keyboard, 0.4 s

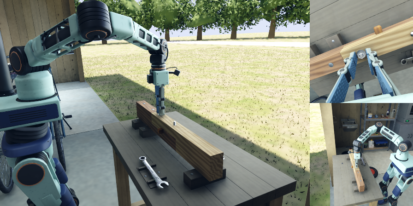R 11 335 1007, 0 100 0, 29 0 -96, 26. Base. Camera 492, -1 29 96, 100 4 0

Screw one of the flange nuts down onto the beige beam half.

> x26
